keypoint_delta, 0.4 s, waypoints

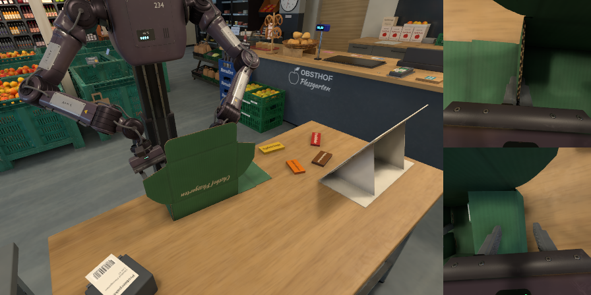R -239 526 634, 32 92 -21, -86 19 -47, 56. L -1 625 754, 16 94 -29, -88 0 -47, 2. Base. Camera 1427, -2 53 85, 100 5 0

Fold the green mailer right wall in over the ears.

R506539503497500498505499503 L499504501505498499497498495 B500500500
